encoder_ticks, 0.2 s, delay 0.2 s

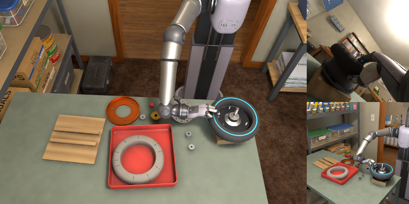R joints 96 23 17 52 64 -89 -131, 564 -86 113, 3 79 -61, 6 61 79, 31, tips 14 16 104, 19 61 105, 5 58 104, -9 36 47. Torso joints 832. Base. Camera 1128 -301 984, -58 -3 -81, -5 100 0
3140,2310,2239,2638,2774,1037,556,31,14,16,104,19,61,105,5,58,104,-9,36,47,832,0,0,2048

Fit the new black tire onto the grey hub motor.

3128,2312,2244,2627,2777,1028,554,13,16,48,93,18,44,100,4,48,101,-9,36,47,832,0,0,2048
